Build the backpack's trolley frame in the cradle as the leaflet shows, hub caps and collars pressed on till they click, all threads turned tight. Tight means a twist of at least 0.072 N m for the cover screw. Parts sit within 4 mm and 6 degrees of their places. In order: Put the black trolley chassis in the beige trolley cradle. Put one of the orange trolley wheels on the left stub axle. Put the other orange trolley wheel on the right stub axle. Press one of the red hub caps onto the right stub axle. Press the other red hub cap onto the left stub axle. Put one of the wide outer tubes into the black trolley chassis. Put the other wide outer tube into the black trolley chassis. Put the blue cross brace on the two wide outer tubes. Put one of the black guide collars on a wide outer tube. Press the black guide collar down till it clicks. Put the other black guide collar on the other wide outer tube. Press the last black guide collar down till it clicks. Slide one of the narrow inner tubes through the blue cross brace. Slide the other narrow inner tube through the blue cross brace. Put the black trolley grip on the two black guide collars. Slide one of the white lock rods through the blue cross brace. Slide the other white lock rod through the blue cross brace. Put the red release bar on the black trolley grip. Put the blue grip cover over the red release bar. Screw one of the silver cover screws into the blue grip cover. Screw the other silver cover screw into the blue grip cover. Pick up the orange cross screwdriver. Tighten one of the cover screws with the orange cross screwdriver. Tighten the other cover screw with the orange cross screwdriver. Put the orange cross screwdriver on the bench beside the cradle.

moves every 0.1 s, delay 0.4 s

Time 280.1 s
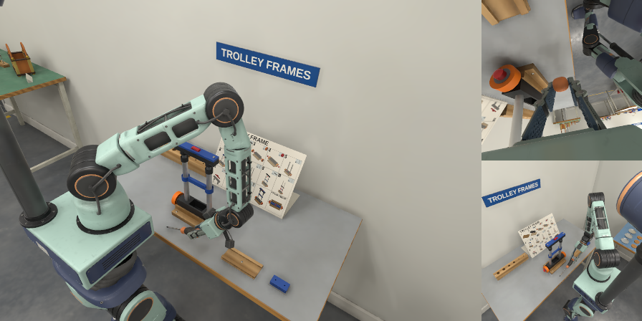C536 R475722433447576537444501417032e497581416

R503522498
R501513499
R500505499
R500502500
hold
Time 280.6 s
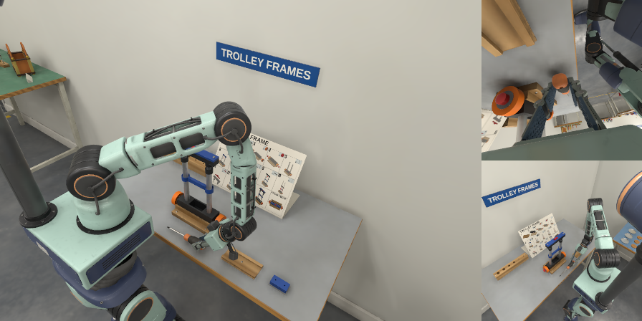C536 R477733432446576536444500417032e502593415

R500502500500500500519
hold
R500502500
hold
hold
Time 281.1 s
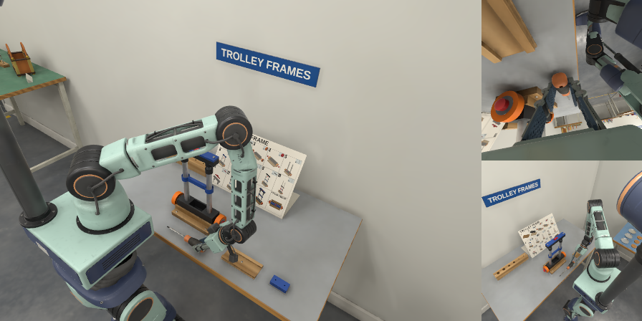C536 R477734431447576537444501417031e502594414

hold
R500497500
R500484500
R501468499
R505455496
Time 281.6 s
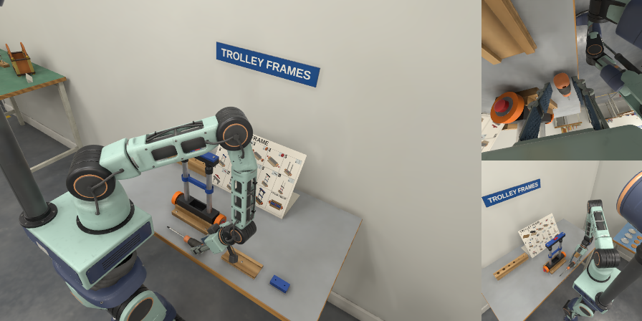C536 R477734431447576536444501417050e502594414

R510449493
R512455492
R510466492
R506482495
hold
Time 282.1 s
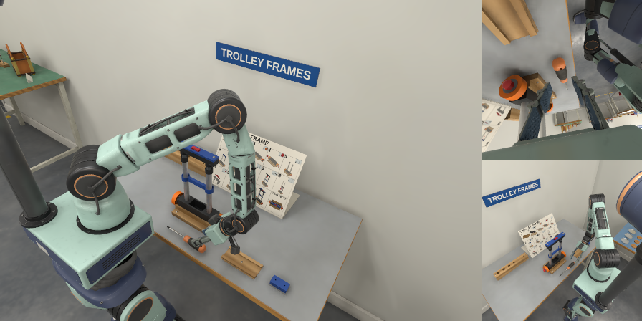C536 R480713429448577536444501417050e496577414

hold
R500500500500500501500
hold
hold
hold
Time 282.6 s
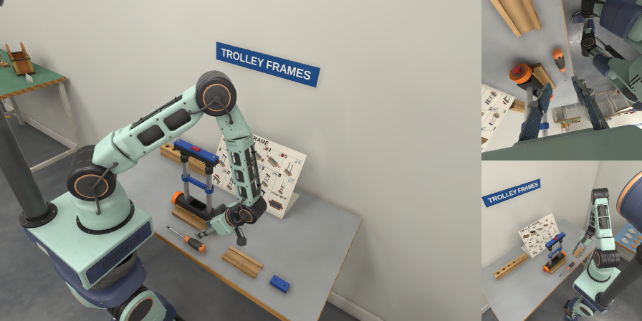C536 R483707428447577536444501417050e492570413

hold
hold
hold
hold
hold
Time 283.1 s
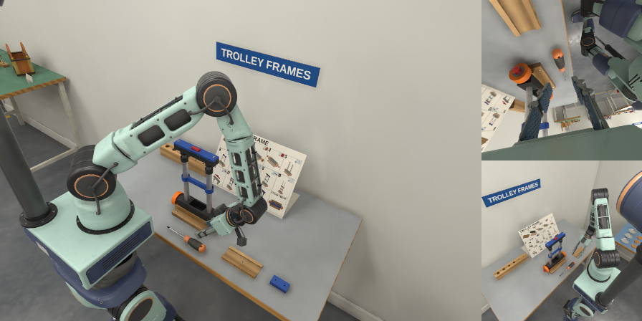C536 R483707428446576536444500417050e492570413

hold
hold
hold
hold
hold
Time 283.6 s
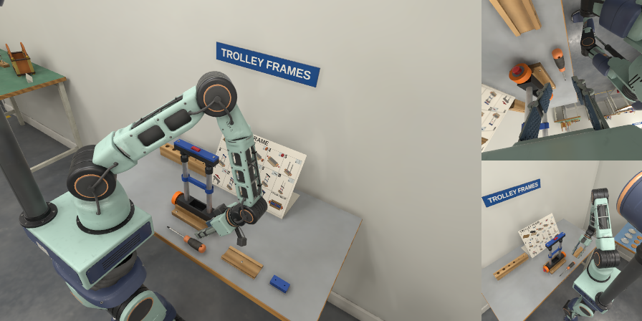C536 R483707428446576536444500417050e492570413

done
